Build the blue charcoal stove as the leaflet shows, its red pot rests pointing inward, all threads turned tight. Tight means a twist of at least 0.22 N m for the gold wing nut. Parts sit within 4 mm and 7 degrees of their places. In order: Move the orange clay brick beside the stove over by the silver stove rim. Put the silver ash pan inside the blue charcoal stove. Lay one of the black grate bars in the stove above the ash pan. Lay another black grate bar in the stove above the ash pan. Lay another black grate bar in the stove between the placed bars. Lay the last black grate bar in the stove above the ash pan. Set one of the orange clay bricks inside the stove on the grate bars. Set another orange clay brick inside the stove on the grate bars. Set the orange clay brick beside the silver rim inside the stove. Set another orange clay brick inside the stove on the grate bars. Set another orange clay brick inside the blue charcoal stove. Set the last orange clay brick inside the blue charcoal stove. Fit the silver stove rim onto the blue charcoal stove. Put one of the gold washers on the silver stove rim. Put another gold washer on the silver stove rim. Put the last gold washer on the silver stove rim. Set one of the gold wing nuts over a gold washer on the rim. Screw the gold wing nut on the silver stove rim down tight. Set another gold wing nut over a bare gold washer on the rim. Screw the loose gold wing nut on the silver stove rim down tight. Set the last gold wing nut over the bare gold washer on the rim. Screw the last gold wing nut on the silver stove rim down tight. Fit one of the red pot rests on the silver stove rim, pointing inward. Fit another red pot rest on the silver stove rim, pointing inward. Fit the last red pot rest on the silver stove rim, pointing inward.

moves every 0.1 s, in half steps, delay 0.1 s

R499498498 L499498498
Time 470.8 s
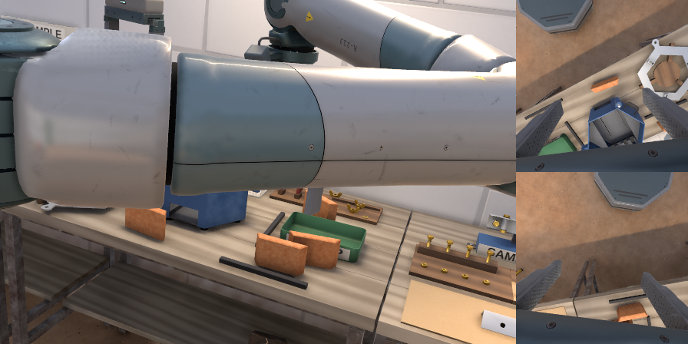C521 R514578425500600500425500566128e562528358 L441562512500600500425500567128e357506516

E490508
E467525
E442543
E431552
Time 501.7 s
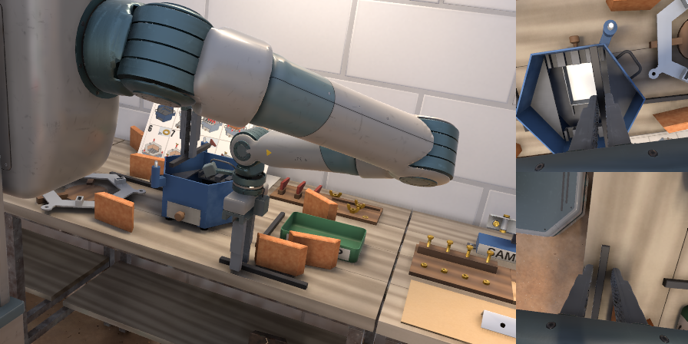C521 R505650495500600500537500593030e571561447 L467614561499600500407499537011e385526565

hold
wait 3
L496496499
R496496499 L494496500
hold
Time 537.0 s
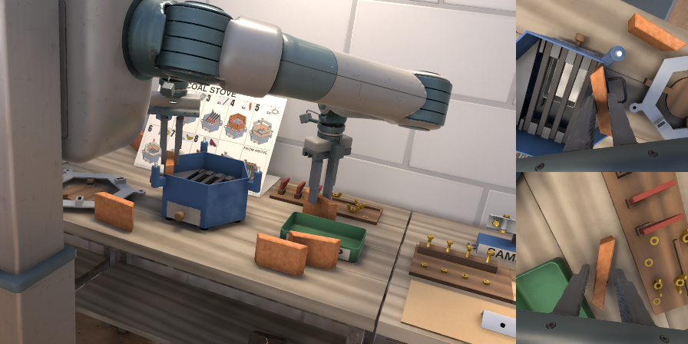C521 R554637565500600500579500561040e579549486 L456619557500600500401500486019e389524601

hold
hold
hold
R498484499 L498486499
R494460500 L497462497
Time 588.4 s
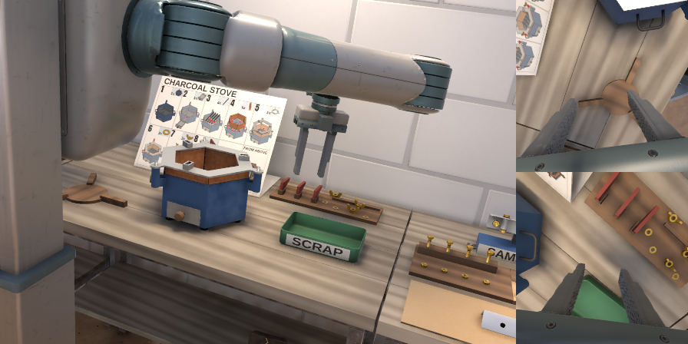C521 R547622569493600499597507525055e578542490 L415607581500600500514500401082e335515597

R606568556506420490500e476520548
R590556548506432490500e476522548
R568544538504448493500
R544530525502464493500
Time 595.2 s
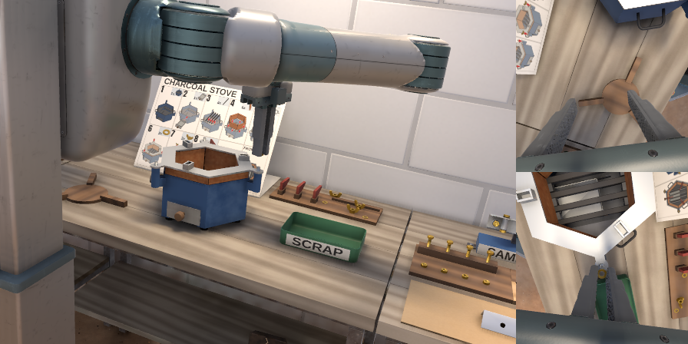C521 R511605547500600500567500575014e577535494 L414607581500600500514500401082e335515597

R499532498
hold
hold
hold
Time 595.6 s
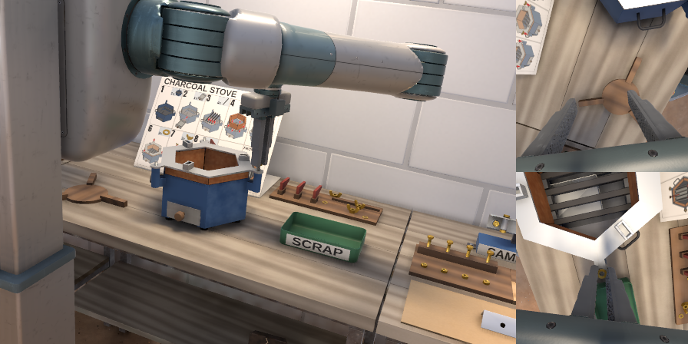C521 R511610548500600500567500575014e577537494 L414607581500600500514500401082e335515597

hold
R499506498
R499510498
R499516498
R499518498
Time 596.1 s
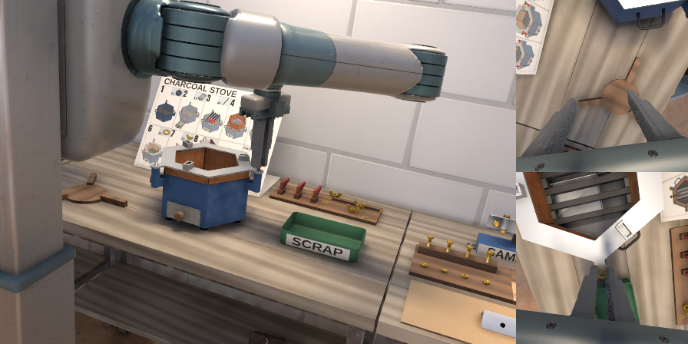C521 R511611547500600500567500575014e577538494 L414607581500600500514500401082e335515597

R499514498
hold
hold
hold
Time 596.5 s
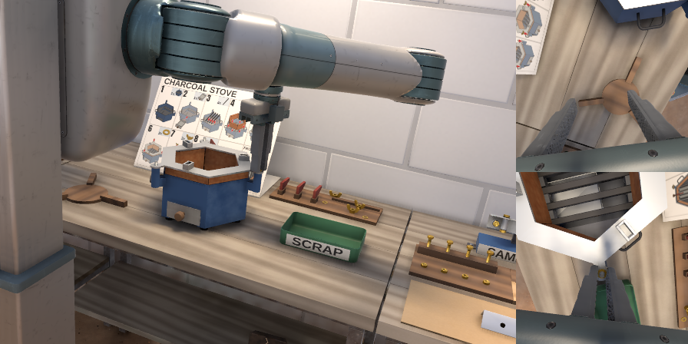C521 R511614547500600500567500575014e577539494 L414607581500600500514500401082e335515597

R498500499500500500510
R498500499500500500508
hold
hold
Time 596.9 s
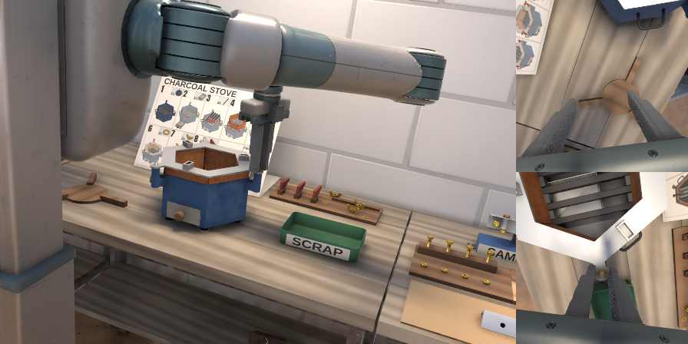C521 R511614547500600500567500575022e577539494 L414607581500600500514500401082e335515597

R499488498 L495498491
R500466500 L489498476
R510448508500498500500 L482498455
R524442518500494500500 L474500433e498498499
R547462537500490500500 L472500427
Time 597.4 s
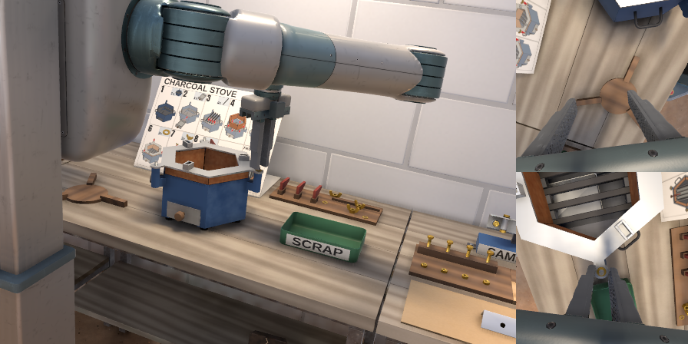C521 R512610548500600500566500575022e577537494 L413607578500600500514500401082e334515597

R574494561500486500500 L474500434
R598528579500482500500 L481500451
R612554594500478500500
R620568598501476498500e492524515
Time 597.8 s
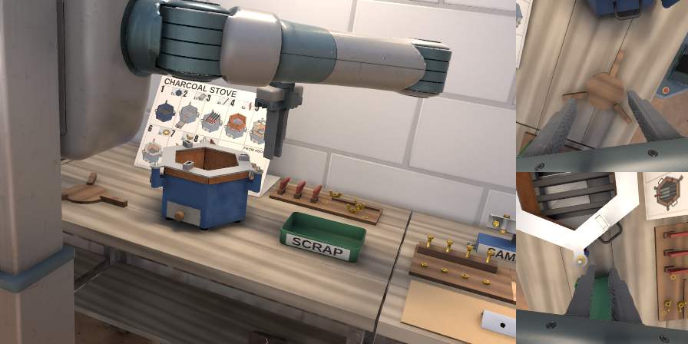C521 R523608557500600500560501580022e578536492 L409607568500600501514501401082e333515597

R622574600501476498500e486526526 L496498493
R625576601501474498500e481528536
R627578601502474499500e475532546
R622578598504476499500
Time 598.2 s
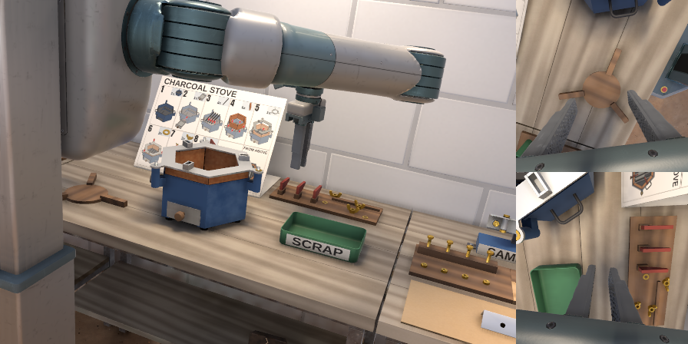C521 R540618571500600499551501586022e576539495 L408607567500600500514500401082e333515597

R616578593503478497500
R596574578503482497500
R569568556503486497500
R540552533
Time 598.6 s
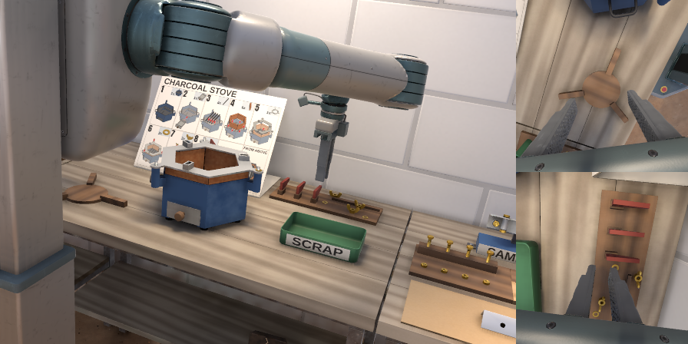C521 R558631586499600499540501592022e571545504 L408607567500600500514500401082e333515597

R519534516
R507514504501498498500
hold
hold
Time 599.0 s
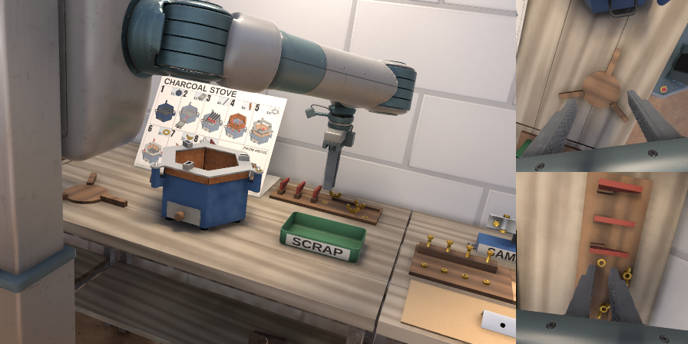C521 R564637590500600500536500593022e569548507 L408607567500600500514500401082e333515597

hold
R494514500500500500503
R489532499
R489548499
R493556498
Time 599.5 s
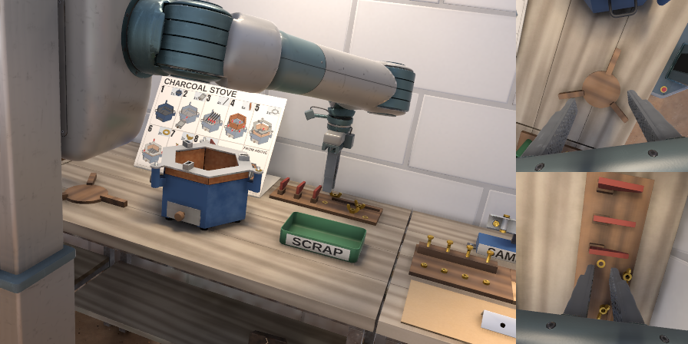C521 R563639590500600500536500593025e568549508 L408607567500600500514500401082e333515597

R498550499
R498540499502500499500
R498522499
hold
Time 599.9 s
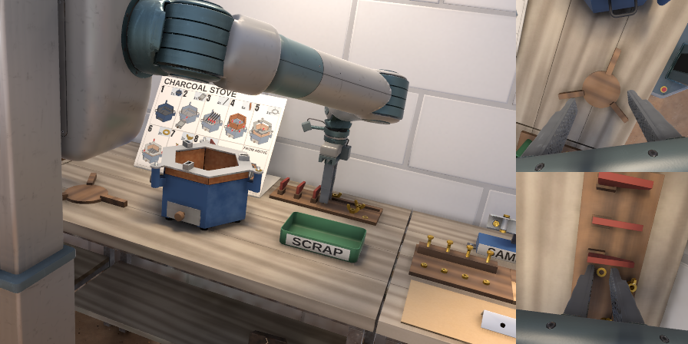C521 R563648590500600500536500593025e566554509 L408607567500600500514500401082e333515597

hold
hold
hold
R499502496500500500475
